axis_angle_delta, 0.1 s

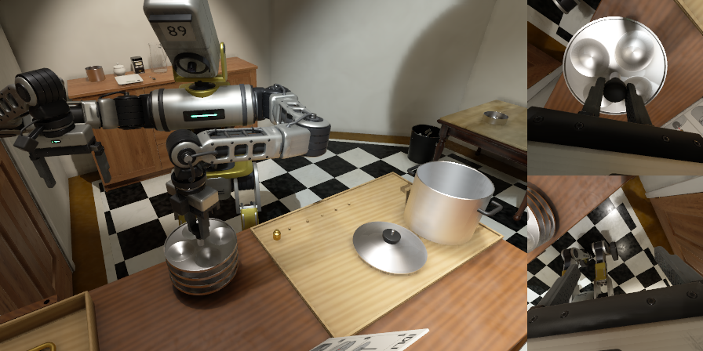R 340 -280 258, 0 0 -100, 0 -100 0, 110. L 433 -24 153, 0 0 -100, 70 71 0, 30. Base. Camera 968 60 638, -83 11 -55, 14 99 -2

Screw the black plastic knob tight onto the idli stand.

right position: 0.0 0.0 0.0
left position: 0.0 0.0 -0.2; rotation: 0.00 0.00 -1.00 16.5; gripper: 0.0
base: 0.0 0.0 0.0
